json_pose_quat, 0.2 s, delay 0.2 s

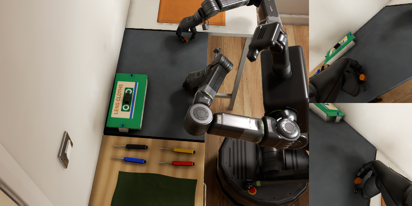R 490 -383 20, -1 1 -100, 100 1 -1, 30, tips 15 24 124, 24 69 125, 6 69 125, -10 40 66, -22 39 60. L 434 -74 20, -1 0 -100, -100 -1 1, 31, tips 15 -24 124, 23 -70 125, 6 -70 125, -10 -40 66, -21 -39 59. Base. Camera 463 919 1399, 9 -54 -84, -99 -11 -4
{"right": {"position": [0.490, -0.383, 0.020], "rotation": [0.005, -0.703, -0.711, 0.000], "gripper": 0.030, "thumb": [0.015, 0.024, 0.124], "index": [0.024, 0.069, 0.125], "middle": [0.006, 0.069, 0.125], "ring": [-0.010, 0.040, 0.066], "little": [-0.022, 0.039, 0.060]}, "left": {"position": [0.434, -0.074, 0.020], "rotation": [0.001, 0.711, -0.703, -0.004], "gripper": 0.031, "thumb": [0.015, -0.024, 0.124], "index": [0.023, -0.070, 0.125], "middle": [0.006, -0.070, 0.125], "ring": [-0.010, -0.040, 0.066], "little": [-0.021, -0.039, 0.059]}, "base": [0.000, 0.000, 0.000]}

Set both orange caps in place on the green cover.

{"right": {"position": [0.491, -0.384, 0.018], "rotation": [0.003, -0.703, -0.711, 0.004], "gripper": 0.018, "thumb": [0.015, 0.029, 0.124], "index": [0.024, 0.061, 0.125], "middle": [0.006, 0.061, 0.125], "ring": [-0.010, 0.040, 0.065], "little": [-0.022, 0.039, 0.059]}, "left": {"position": [0.434, -0.074, 0.018], "gripper": 0.019, "thumb": [0.015, -0.029, 0.124], "index": [0.023, -0.064, 0.125], "middle": [0.006, -0.063, 0.125]}}
